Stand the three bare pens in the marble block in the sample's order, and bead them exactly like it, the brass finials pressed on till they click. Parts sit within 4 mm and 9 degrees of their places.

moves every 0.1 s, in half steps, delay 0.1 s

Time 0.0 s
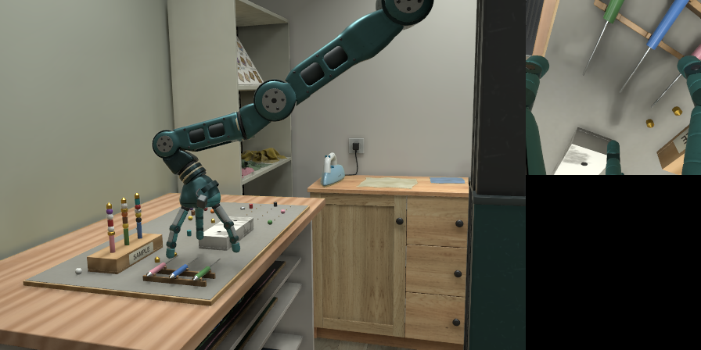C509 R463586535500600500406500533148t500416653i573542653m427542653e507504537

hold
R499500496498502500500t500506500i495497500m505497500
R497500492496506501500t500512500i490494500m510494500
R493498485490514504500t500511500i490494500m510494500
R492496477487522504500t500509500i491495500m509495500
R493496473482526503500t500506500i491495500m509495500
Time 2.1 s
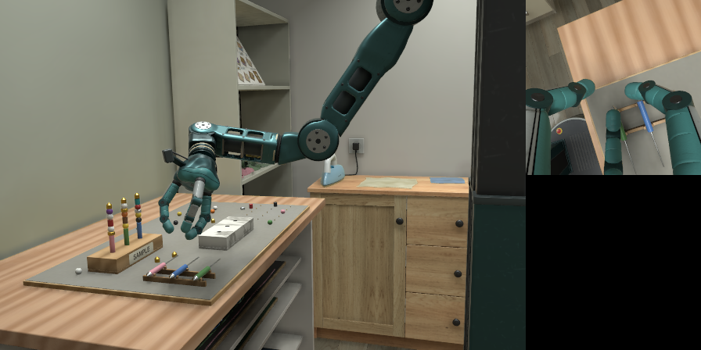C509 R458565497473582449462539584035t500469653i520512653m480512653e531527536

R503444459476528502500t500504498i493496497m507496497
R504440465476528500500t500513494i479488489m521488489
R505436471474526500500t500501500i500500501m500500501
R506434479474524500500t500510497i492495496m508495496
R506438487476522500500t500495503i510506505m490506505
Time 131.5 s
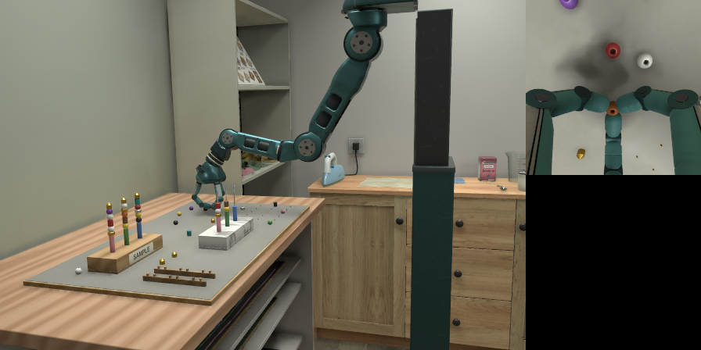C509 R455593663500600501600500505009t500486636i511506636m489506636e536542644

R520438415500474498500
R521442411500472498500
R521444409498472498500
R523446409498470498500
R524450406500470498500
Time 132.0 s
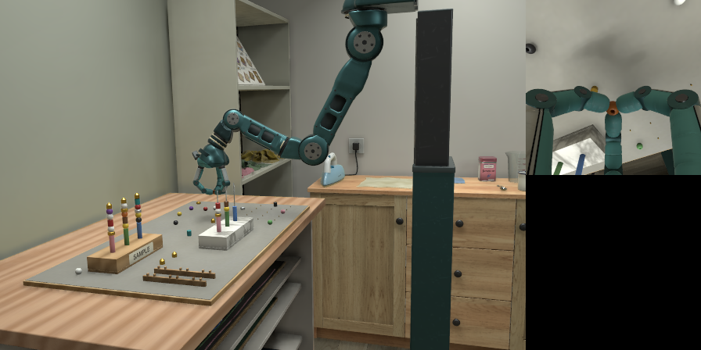C509 R461575639500600501595500530009t500486636i511506636m489506636e538544636

R524452405500470500500
R524454403498470500500
R524456403498470498500
R522460403500472498500
R522462403500474498500t500504497i495496497m505496497
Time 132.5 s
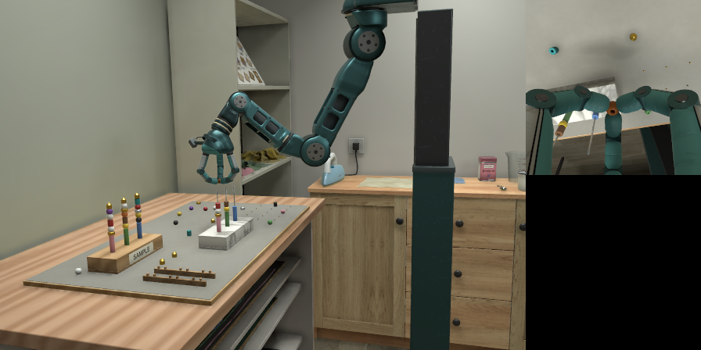C509 R467564616500600501585500553009t500486636i511506636m489506636e536543629

R524470403498476498500i495496497m505496497
R522478407498478500500i495496496m505496496
R518490428498482500500i495496496m505496496
R512498453500488498500i495496496m505496496
R506500479i495496496m504496496
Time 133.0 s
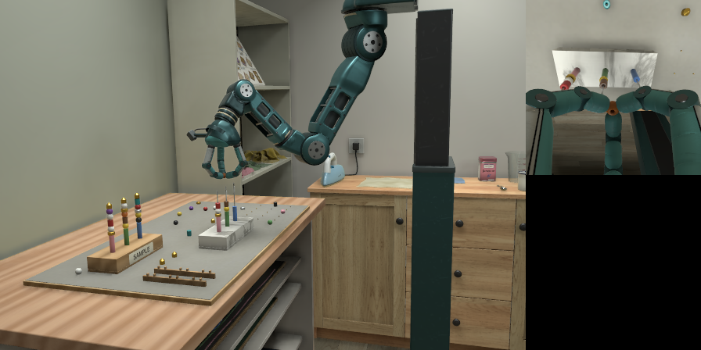C509 R473557590500600501570500571009t500486636i511506636m489506636e534541618

R501500494498500500500i495496496m504496496
Ri495496496m504496496
Ri495496497m504496497
R500502502i495495496m504496497
R500514500i495495496m504496497
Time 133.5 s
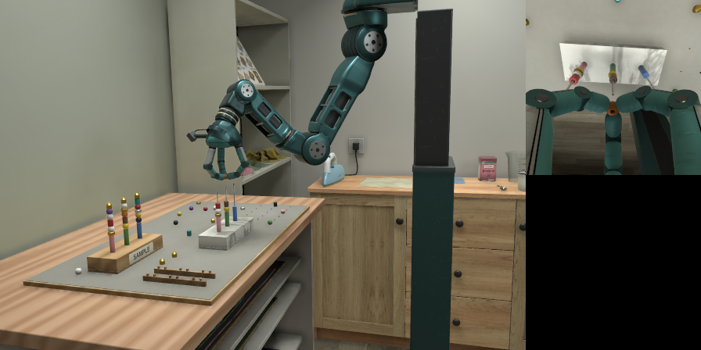C509 R473557589500600500570500572009t500486636i511506636m489506635e534541618

R500526500i495495496m504496497
R500530502i495495496m504496497
R500528502i495495496m504496497
R500538500i495495496m504496497
R500548500i495495496m504495497
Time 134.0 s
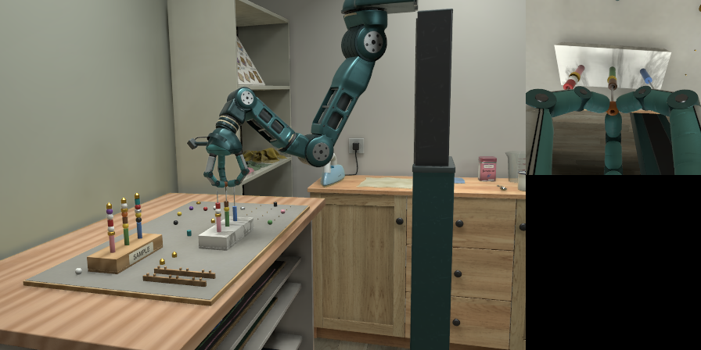C509 R473563589500600500570500571009t500486636i511506636m489506636e537543619

R500544500i495495496m504495497
R500528500t500503498i496496497m503497498
R500514500t500501499i499499499m501499499
R500504500t500499500i501500500m499500500
R500500500t500499500i501501500
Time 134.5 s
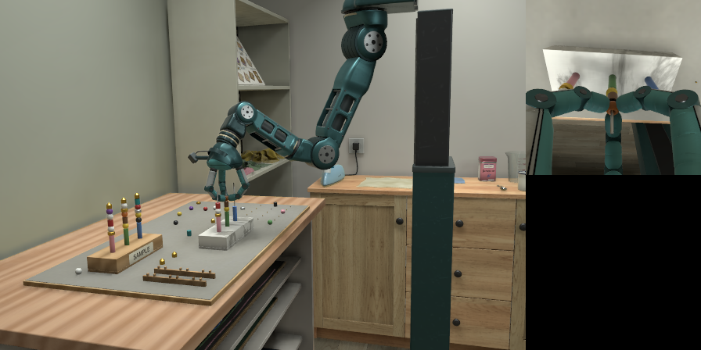C509 R473572589500600500570500572010t500486636i511506636m488507636e541545620

Rt500498500i502501500m498501500
Rt500497500
Rt500494500i506503500m495503500
hold
Rm496502500
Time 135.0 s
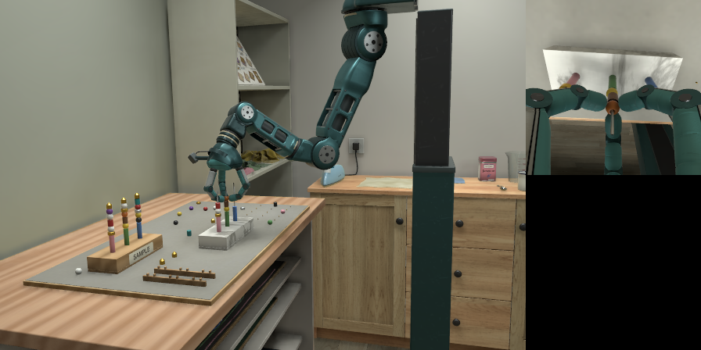C509 R473572589500600500570500572017t500482636i514508636m486508636e541545620

hold
hold
hold
hold
R500482500
R500464500
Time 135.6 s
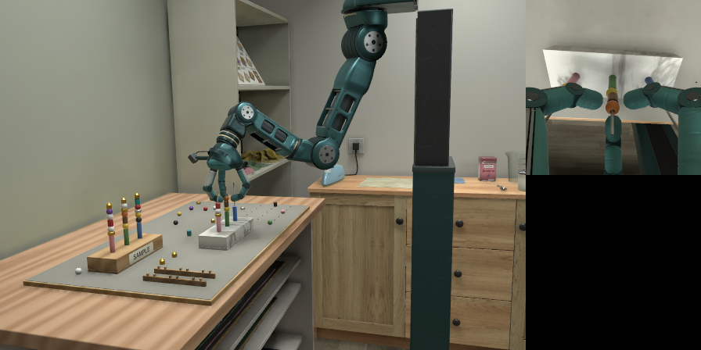C509 R473572589500600500570500572026t500478636i518511636m482510636e541545620

R498446502
R497440509500504500500
R490450534500510500500
R481470564502516498500
R473484590500522498500
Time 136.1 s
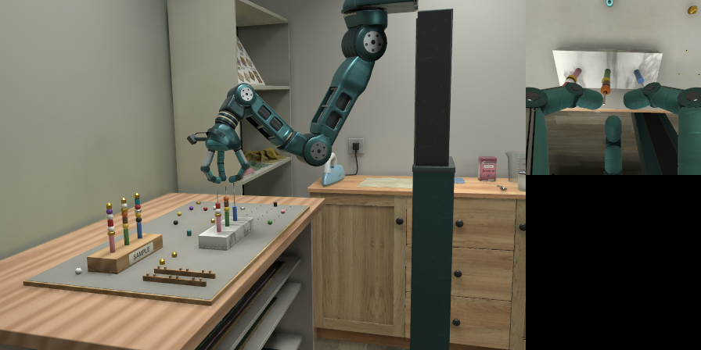C509 R472559594500600500573500568026t500478636i518511636m482510636e535542620

R467494605500526500500
R466500609500526500500
R466502609502526500500
R466504607502528500500
R466508607502528500500
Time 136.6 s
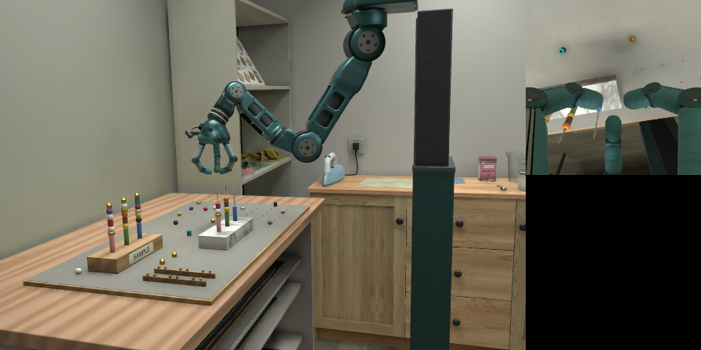C509 R463558622501600500587500549026t500478636i518511636m482510636e531540630

R468510607500528502500
R466510607500528502500
R466512609502530500500
R466512609502530500500
R468514607502530502500
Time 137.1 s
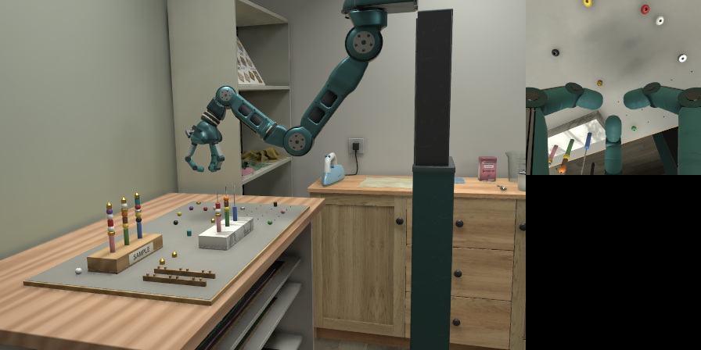C509 R454561651501600500597499524026t500478636i518511636m482510636e527537642

R467514605500528502500
R467516605500528502500
R468518607502528500500
R468522607502526500500
R465524605502526502500
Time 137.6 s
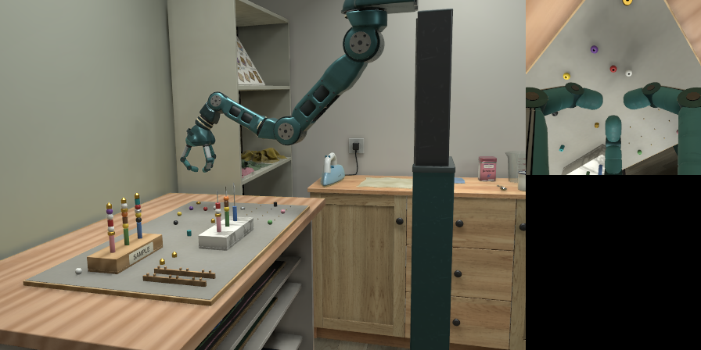C509 R445565680501600499600499497026t500478636i518511636m482510636e521530654

R467528601502526502500
R469530593500524502500
R479530567500518502500
R488526539502512502500
R494516515502506502500
